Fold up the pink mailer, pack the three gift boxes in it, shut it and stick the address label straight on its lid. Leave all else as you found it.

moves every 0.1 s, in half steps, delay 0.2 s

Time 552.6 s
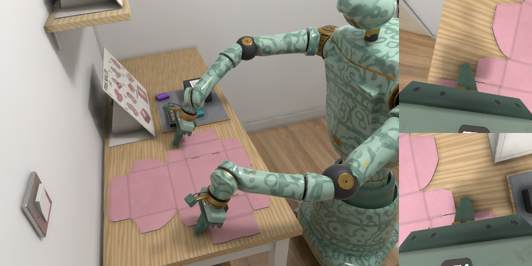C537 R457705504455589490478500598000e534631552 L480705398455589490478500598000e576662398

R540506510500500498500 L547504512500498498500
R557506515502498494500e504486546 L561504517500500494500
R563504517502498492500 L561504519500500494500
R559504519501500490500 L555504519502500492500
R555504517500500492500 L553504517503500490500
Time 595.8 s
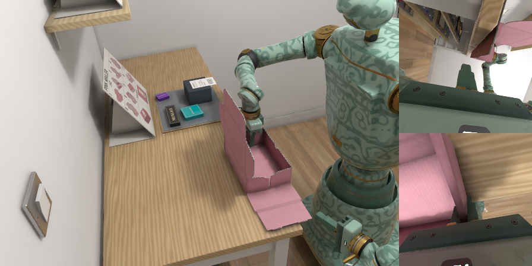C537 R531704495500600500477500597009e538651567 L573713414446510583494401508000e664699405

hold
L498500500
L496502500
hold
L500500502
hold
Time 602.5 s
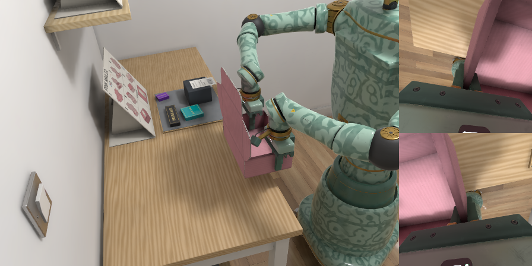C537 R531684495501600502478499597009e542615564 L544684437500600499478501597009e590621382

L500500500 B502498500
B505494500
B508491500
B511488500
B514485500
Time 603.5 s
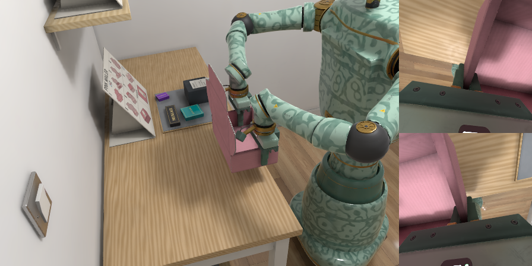C537 R520684502501600502478499597009e531614572 L533684445500600499478501597009e579621390

B524474500
B524475500
B524475500
B523475500
B521477500
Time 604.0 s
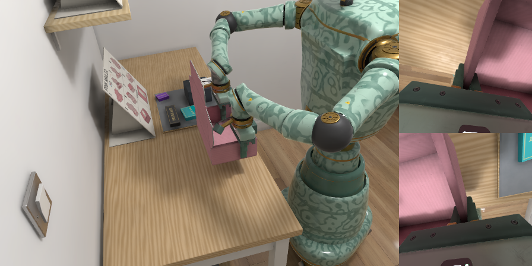C537 R504684513501600502478499597009e516614582 L518684456500600499478501598009e564621400

B519479500
B518481500
B516483500
B513486500
B510489500
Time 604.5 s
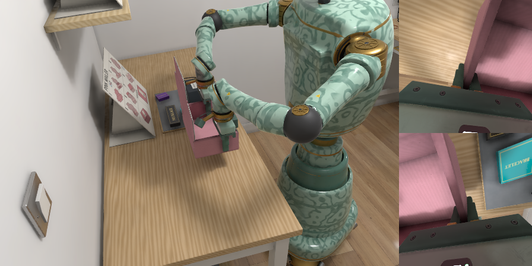C537 R491684522501600502478499597009e502614592 L504683465500600499478501597009e550621410

B507493500
B503496500
hold
hold
hold
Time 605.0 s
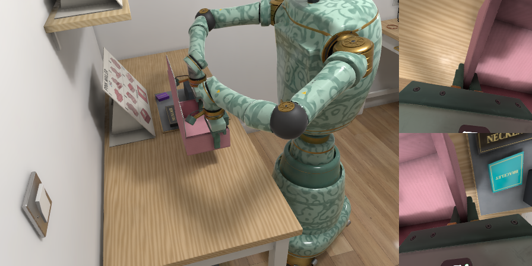C537 R485684526501600502478499597009e497614596 L498684469500600499478501598009e544621414

hold
R499524486500500500500 L499524486500500500500
R499548472 L499546472
R500558464 L500558466
R498554466498498502500 L498554468500498502500
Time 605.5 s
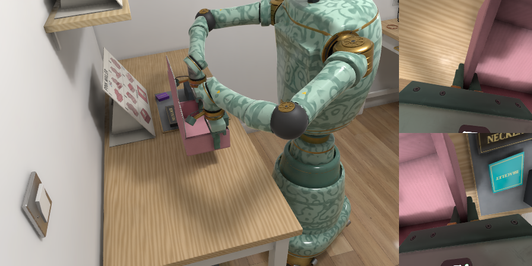C537 R485686525501600502478498597009e496616594 L498685468500600499478501598009e545622413

R499552470 L499550474
R501546476 L499544480500498502500
R501536484 L499534488
R502526492498500502519 L500524496500498502519
R504514498
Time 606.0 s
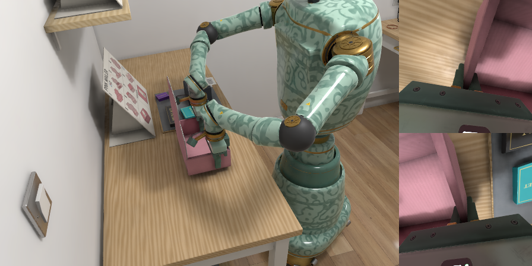C537 R484701517501600502477498597009e497626585 L498700460500600499478501598009e549630411

L502502502500498500500
hold
hold
hold
hold
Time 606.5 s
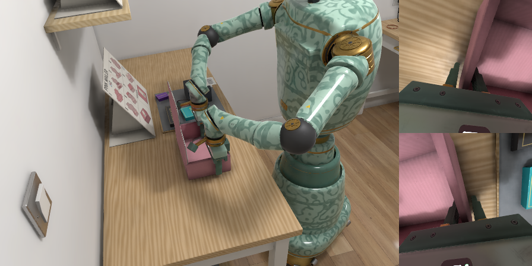C537 R484705516500600501477499597028e498628584 L498703460499600499477501597028e550632412

hold
R502496500 L502498500
hold
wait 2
R502466502 L504460500
R504430504500500500503 L506422500502502500500
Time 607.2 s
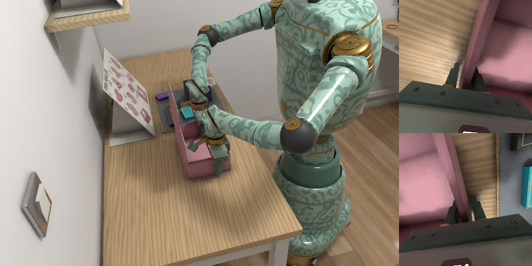C537 R484704516500600501477499597028e498628584 L498703460499600499477501597028e550632412

R504418508 L506412496504506502500
R501426512498500498511 L502422492504512506496
R493438528 L495436484507522516500
R484450545500498500521 L489450475513534527491
R475462567502494500500 L486464467518544535500
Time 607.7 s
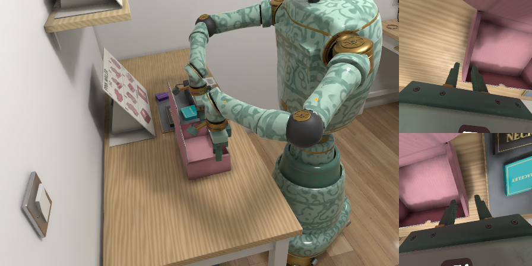C537 R484687519500600500477500597042e496618588 L498685458495600502484497599024e552623407

R470476583500492500524 L482472461520550539495
R463484596500492500500 L482476459522554543500
R461488600502492500523 L482474459522554545495
R461490602502492500500 L484474459522554547500
R463490596502492500500 L486474459520554547500
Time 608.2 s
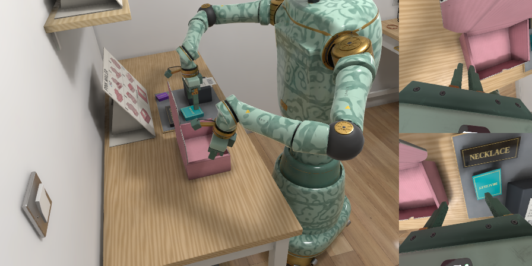C537 R476679540500600499472500596101e499613606 L494676449469590529532482593008e571625396

R479494559 L486472459520554545500
R493498520 L488472459522556545491
L490474457522554547500
L492474462520550543500
L495482478513532529500
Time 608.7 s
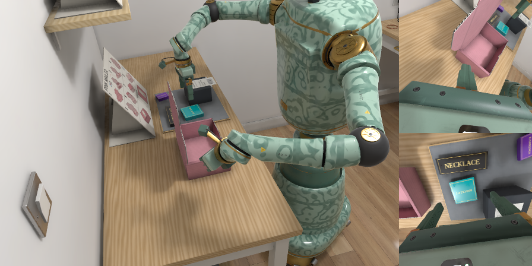C537 R470678556500600500467500594110e504612620 L490669438460565565580490560000e584628393

hold
hold
hold
R508514496
R514534493
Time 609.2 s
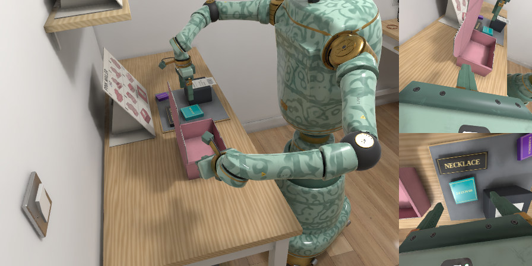C537 R470678556500600500467500595110e504612619 L489666434464553577590500543000e582633395

R512560495
R504576498
R500574500
R500562500
R502548500
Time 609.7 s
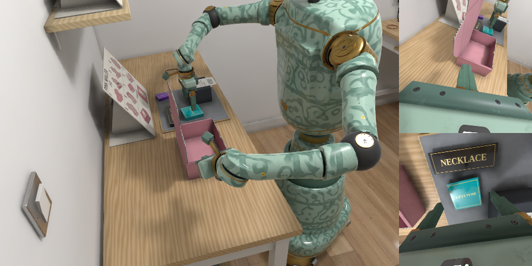C537 R472692555501600501467500595110e504619618 L489666434464553577590500543000e582633395

R502538500
R502520500498500502500
hold
hold
R500500500
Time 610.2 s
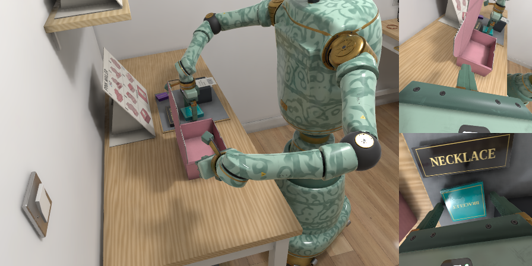C537 R472703555500600500467500595110e504626616 L489666434464553577590500543000e582633395

R500500500500500500468
hold
hold
hold
hold
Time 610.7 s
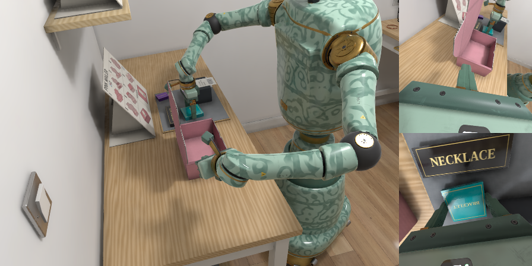C537 R472703555500600500467500595083e504626617 L489666434464553577590500543000e582633395

hold
R500460500
R500422500
R502406502
R502408500
R503420484
R506438466502502498500
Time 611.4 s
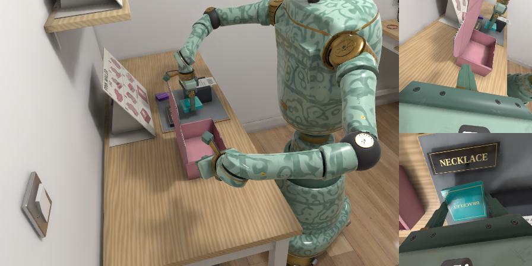C537 R472690555499600500467500595083e504619619 L489666434464553577590500543000e582633395

R511466434500504498500
R515490405500504500500
R515502393500504500500
R516502389
R516504389498504500500
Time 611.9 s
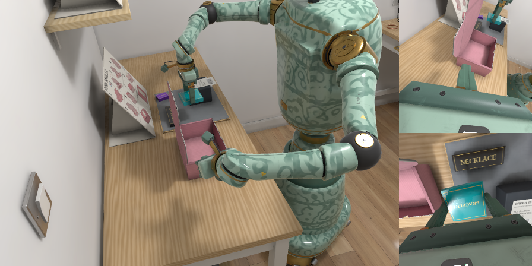C537 R474677541500600500470500595083e499612608 L489666434464553577590500543000e582633395

R515504391
R515506391498504502500
R515506391498504502500
R518506389498504502500
R516504389498504502500
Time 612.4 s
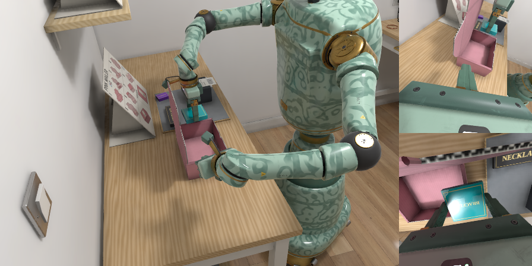C537 R478678511501600501473500596083e496612580 L489666434464553577590500543000e582633395

R516504389500504500500
R513506397500504500500
R509504436
R503500478
hold
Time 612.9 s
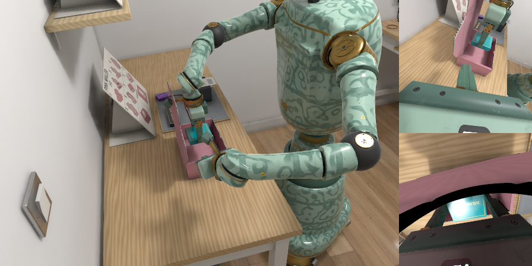C537 R482680481501600501477499597083e505615549 L489666434464553577590500543000e582633395

hold
hold
hold
R500530502
R500562504
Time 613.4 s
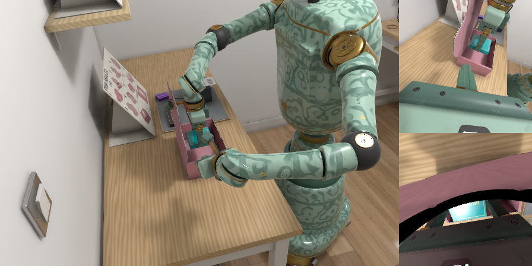C537 R482680478500600500477500597083e506616546 L489666434464553577590500543000e582633395

R500574502
R500570502498502502500
R500560502
R500552502500500502500
R500538500
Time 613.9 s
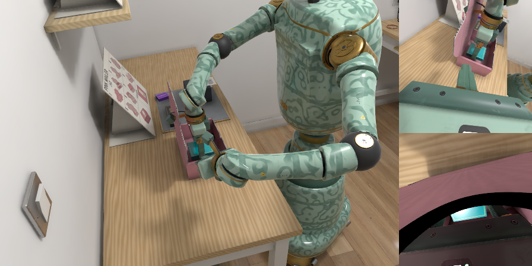C537 R482695479501600500478500597083e509625544 L489666434464553577590500543000e582633395

R500526500
R500512502
R502502502500500500512
hold
R500500500
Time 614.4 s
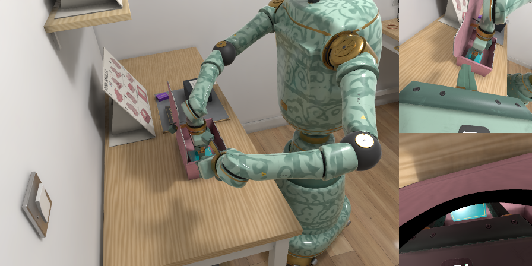C537 R482704479500600500478500597083e512630542 L489666434464553577590500543000e582633395

hold
hold
hold
R500458500
R500416502
R499408512e466442532
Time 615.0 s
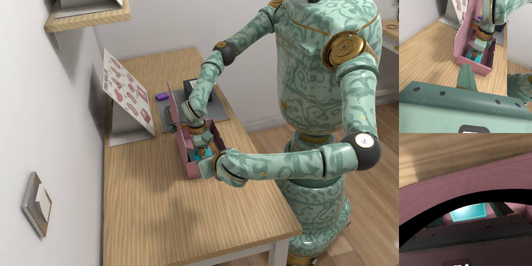C537 R482704479500600500478500597095e512630542 L489666434464553577590500543000e582633395

R497420528500498500496
R491440552500496498500
R486460575500494498495
R483480599500492500500
R480492615500490500495
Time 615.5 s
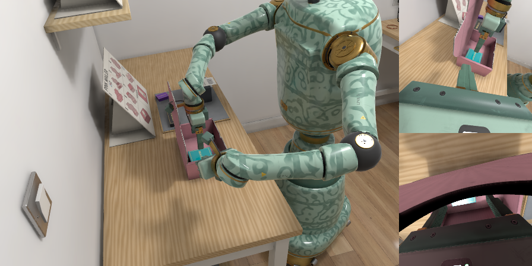C537 R481684485499600500476500597091e503618553 L489666434464553577590500543000e582633395

R480498619502490498500
R478498619502490498496
R478498619502490498500
R478498621502492500496
R472498619500492500500
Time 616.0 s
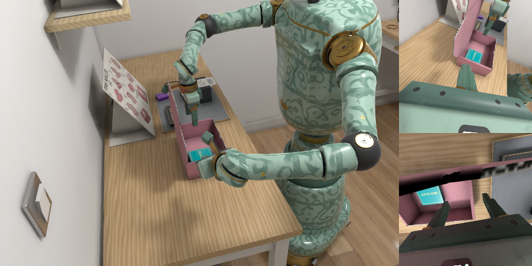C537 R476682514499600500468500595077e496615583 L489666434464553577590500543000e582633395

R466500616500492498500
R458502612502492498500
R453504608502494500500
R445504605502496502500
R439504603502496502500
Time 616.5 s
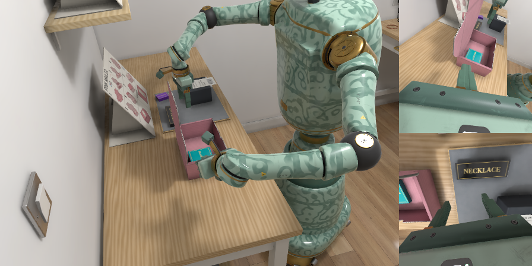C537 R467682546500600499460501592073e500616610 L489666434464553577590500543000e582633395

R435504601502496500500
R433506599502496500500
R433506599502496502500
R431506601502496502500
R431504601502496502500
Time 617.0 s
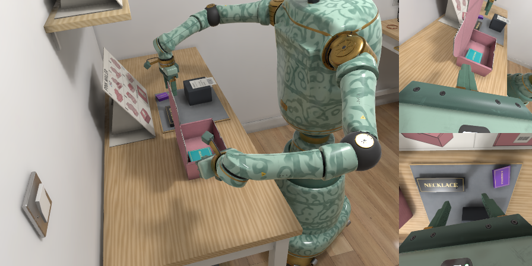C537 R450683574501600500457501590073e505618621 L489666434464553577590500543000e582633395

R437504593502496502500
R463504556
hold
R498498500
hold
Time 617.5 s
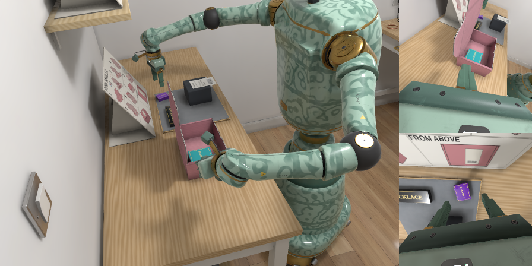C537 R435685597501600500453501588073e504620618 L489666434464553577590500543000e582633395

R500502498500500500497
R506524494
R515548489500502500500
R517558489e508520502
R514556493
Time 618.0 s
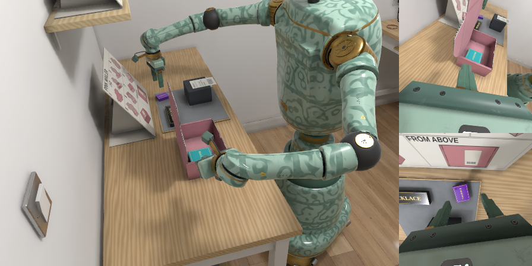C537 R435687597500600500453500588070e504621618 L489666434464553577590500543000e582633395

R508550494
R502540498
R500522500
R502506500
hold
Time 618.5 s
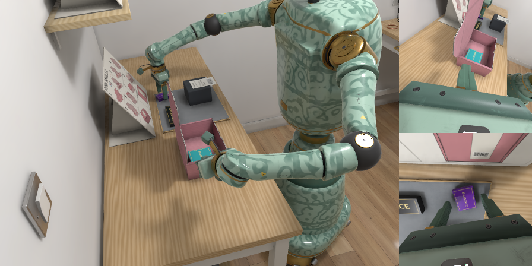C537 R438701595500600500454500589070e504627616 L489666434464553577590500543000e582633395

hold
hold
R500500500500502500468
hold
hold
hold
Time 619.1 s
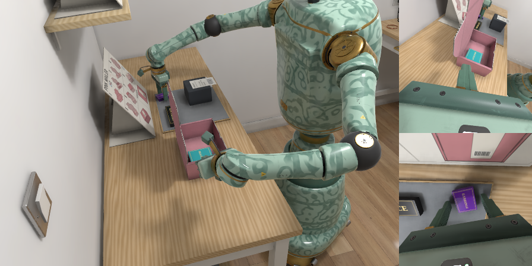C537 R438702595500600500455500589058e504628616 L489666434464553577590500543000e582633395

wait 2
R502456500
R502418498
R508410490
R517424477
R532446454500502500500
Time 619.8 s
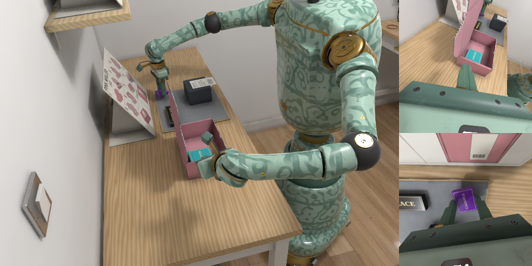C537 R438694595500600500455500589043e505624619 L489666434464553577590500543000e582633395

R545466432498506498500e503474512
R558484417498506498500
R565494403500506498500
R567498399500506498500
R567498397498506498500
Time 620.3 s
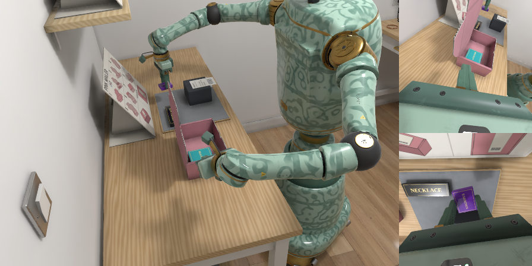C537 R447681581499600500458500591043e506617623 L489666434464553577590500543000e582633395

R565500397498508498500
R561500395498508498500
R557500395498508498500
R551500394498508500500
R543502390500508500500
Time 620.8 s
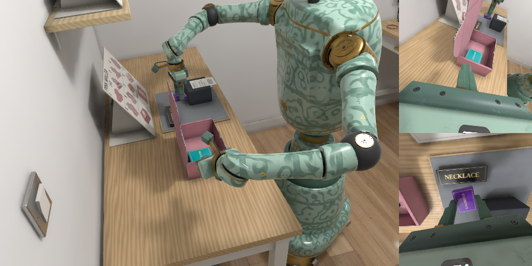C537 R464681553500600500464500593043e502616614 L489666434464553577590500543000e582633395

R538502388500508498500
R534502386498508500500
R530502387498508500500
R528502387498510500500
R525500393498508500500
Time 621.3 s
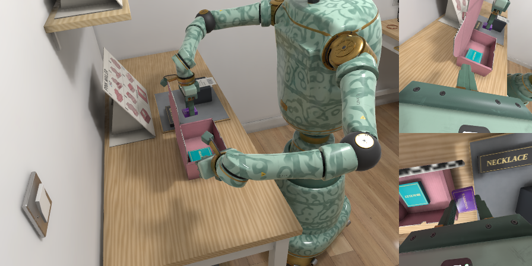C537 R475682522500600500472500596043e496615591 L489666434464553577590500543000e582633395

R517500435500504502500
R507500478
hold
R500498504498500500500
hold
